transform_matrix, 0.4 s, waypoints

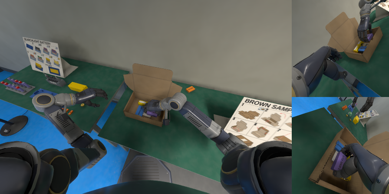R 415 -44 63, 13 -4 -99, 31 95 0, 67, tips 15 7 125, 21 89 126, 4 89 125, -13 89 121, -27 88 109. L 440 264 165, 25 -34 -91, -54 72 -43, 50, tips 15 -14 125, 21 -79 125, 4 -79 125, -12 -80 122, -27 -82 109. Base. Head 0 53. Camera 108 0 646, 61 0 -80, 0 -100 0
right matrix: -0.944 0.305 0.127 0.415 0.302 0.952 -0.041 -0.044 -0.133 0.000 -0.991 0.063; gripper: 0.067; thumb: 0.015 0.007 0.125; index: 0.021 0.089 0.126; middle: 0.004 0.089 0.125; ring: -0.013 0.089 0.121; little: -0.027 0.088 0.109
left matrix: -0.800 -0.544 0.253 0.440 -0.600 0.723 -0.342 0.264 0.003 -0.425 -0.905 0.165; gripper: 0.050; thumb: 0.015 -0.014 0.125; index: 0.021 -0.079 0.125; middle: 0.004 -0.079 0.125; ring: -0.012 -0.080 0.122; little: -0.027 -0.082 0.109
base: 0.000 0.000 0.000
head: -0.002 0.918

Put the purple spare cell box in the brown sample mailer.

right matrix: -0.944 0.305 0.129 0.415 0.302 0.952 -0.042 -0.044 -0.136 -0.001 -0.991 0.029; gripper: 0.053; thumb: 0.015 0.009 0.125
left thumb: 0.015 -0.015 0.124; middle: 0.004 -0.080 0.125
head: -0.004 0.918
